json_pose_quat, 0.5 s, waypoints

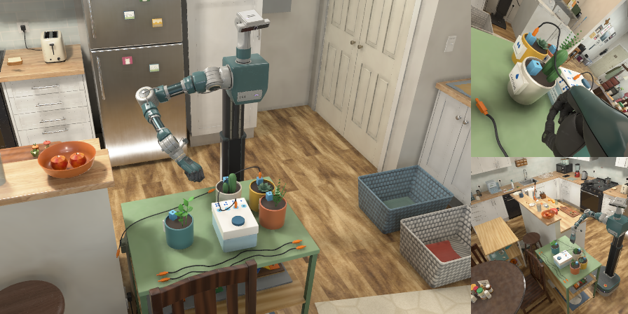R 397 -350 126, 15 7 -99, 70 70 15, 0, tips 18 40 104, 19 51 106, 7 44 65, -10 42 58, -21 41 53. Base. Camera 2091 -750 1374, -80 28 -54, 32 95 2
{"arm": {"position": [0.397, -0.350, 0.126], "rotation": [0.055, 0.382, 0.921, 0.061], "gripper": 0.000, "thumb": [0.018, 0.040, 0.104], "index": [0.019, 0.051, 0.106], "middle": [0.007, 0.044, 0.065], "ring": [-0.010, 0.042, 0.058], "little": [-0.021, 0.041, 0.053]}, "base": [0.000, 0.000, 0.000]}

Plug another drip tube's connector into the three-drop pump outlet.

{"arm": {"position": [0.382, -0.337, 0.116], "rotation": [0.025, 0.403, 0.913, 0.066], "gripper": 0.001, "thumb": [0.018, 0.033, 0.104], "index": [0.019, 0.062, 0.106], "middle": [0.006, 0.041, 0.071], "ring": [-0.009, 0.040, 0.062], "little": [-0.021, 0.041, 0.055]}}
